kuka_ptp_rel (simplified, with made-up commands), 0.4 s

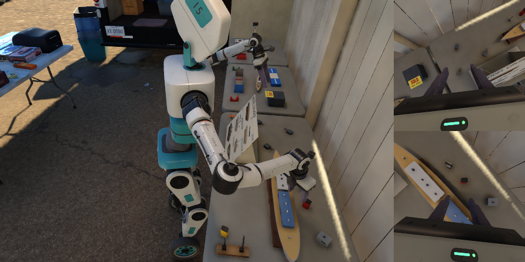R joints 40 79 -49 102 -100 66 -4, 464 -422 139, 28 12 -95, 42 -91 0, 58. L joints 65 51 -41 101 -103 97 4, 540 264 318, 33 -24 -91, -58 -82 0, 70. Torso joints 390. Base. Camera -48 -1061 1016, 10 79 -61, 99 -12 0

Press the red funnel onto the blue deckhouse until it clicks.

R: PTP_REL {A1 0.19, A2 -4.13, A3 -0.55, A4 2.24, A5 -10.88, A6 1.32, A7 23.45}
